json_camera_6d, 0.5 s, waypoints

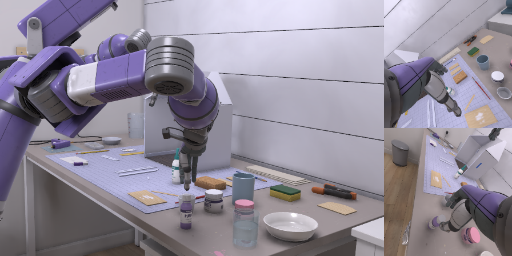R -17 155 1244, -3 99 15, -12 -16 98, 48, tips 15 18 124, 21 79 125, 4 82 125, -12 82 122. L -85 -86 1477, -3 99 16, -80 7 -60, 96, tips 15 12 123, 21 -106 124, 4 -106 125, -13 -107 122. Camera 482, 3 -99 -16
{"right": {"position": [-0.017, 0.155, 1.244], "rotation": [-0.992, -0.011, -0.124, -0.121, -0.157, 0.980], "gripper": 0.048, "thumb": [0.015, 0.018, 0.124], "index": [0.021, 0.079, 0.125], "middle": [0.004, 0.082, 0.125], "ring": [-0.012, 0.082, 0.122]}, "left": {"position": [-0.085, -0.086, 1.477], "rotation": [0.602, 0.141, -0.786, -0.798, 0.071, -0.598], "gripper": 0.096, "thumb": [0.015, 0.012, 0.123], "index": [0.021, -0.106, 0.124], "middle": [0.004, -0.106, 0.125], "ring": [-0.013, -0.107, 0.122]}}

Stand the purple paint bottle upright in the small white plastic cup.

{"right": {"position": [-0.018, 0.184, 1.247], "rotation": [-0.992, -0.011, -0.124, -0.121, -0.157, 0.980], "gripper": 0.036, "thumb": [0.015, 0.021, 0.124], "index": [0.021, 0.073, 0.125], "middle": [0.004, 0.073, 0.125], "ring": [-0.012, 0.073, 0.122]}, "left": {"position": [-0.085, -0.086, 1.477], "rotation": [0.602, 0.141, -0.786, -0.798, 0.071, -0.598], "gripper": 0.096, "thumb": [0.015, 0.012, 0.123], "index": [0.021, -0.106, 0.124], "middle": [0.004, -0.106, 0.125], "ring": [-0.013, -0.107, 0.122]}}
